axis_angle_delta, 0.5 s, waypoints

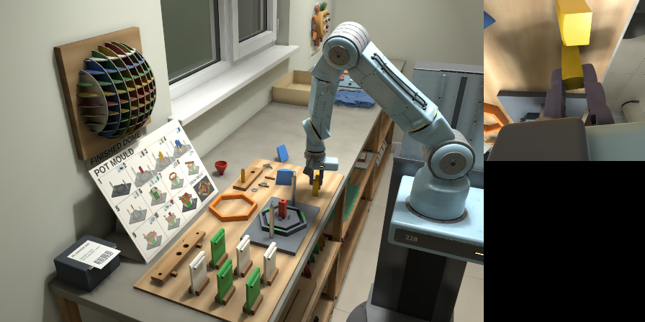R 1 -383 65, 0 0 -100, -26 96 0, 19. Base. Camera 1232 -65 784, -80 -38 -45, -42 91 -2

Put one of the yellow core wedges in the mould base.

position: 3.2 -0.9 9.4; rotation: -0.01 -0.01 1.00 10.7; gripper: 0.0
base: 0.0 0.0 0.0
